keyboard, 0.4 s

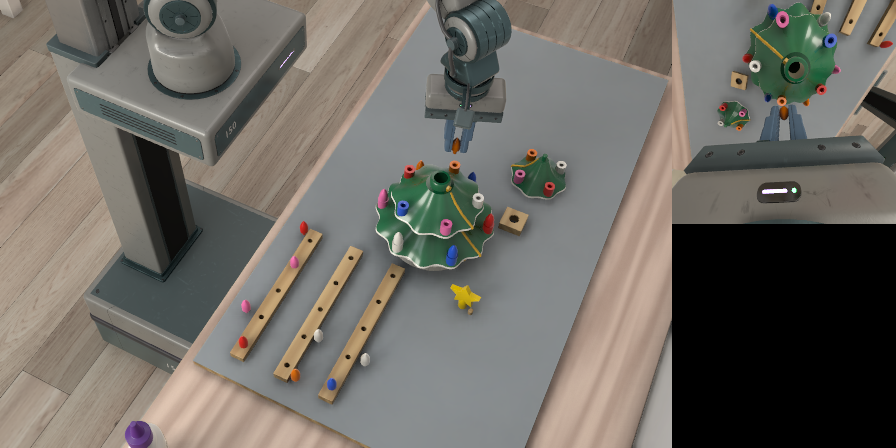R 187 971 850, 0 100 0, -100 0 8, 12. Base. Camera 1155, 0 81 58, 100 0 0

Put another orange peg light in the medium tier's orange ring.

> d4 f2 w2 x4
